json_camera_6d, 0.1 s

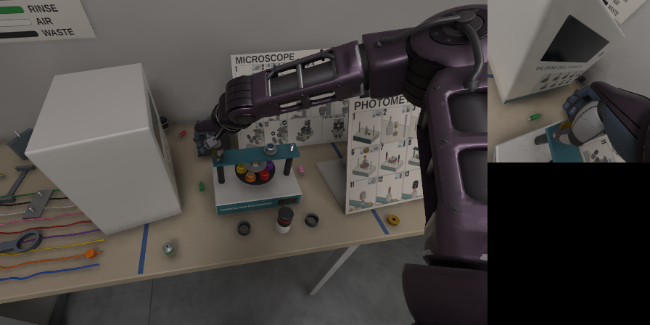R -79 -25 553, 0 67 74, -74 -49 45, 33, tips 14 15 105, 20 61 105, 5 61 105, -8 34 55, -18 32 50. Base. Head -12 48. Camera 563, 0 -67 -74
{"arm": {"position": [-0.079, -0.025, 0.553], "rotation": [-0.668, 0.552, -0.499, -0.744, -0.495, 0.448], "gripper": 0.033, "thumb": [0.014, 0.015, 0.105], "index": [0.020, 0.061, 0.105], "middle": [0.005, 0.061, 0.105], "ring": [-0.008, 0.034, 0.055], "little": [-0.018, 0.032, 0.050]}, "base": [0.000, 0.000, 0.000], "head": [-0.208, 0.837]}

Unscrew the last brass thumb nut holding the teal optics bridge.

{"arm": {"position": [-0.062, -0.043, 0.567], "rotation": [-0.668, 0.553, -0.498, -0.744, -0.497, 0.446], "gripper": 0.032, "thumb": [0.012, 0.017, 0.105], "index": [0.020, 0.061, 0.105], "middle": [0.005, 0.062, 0.105], "ring": [-0.008, 0.034, 0.055], "little": [-0.018, 0.032, 0.049]}, "base": [0.000, 0.000, 0.000], "head": [-0.207, 0.836]}
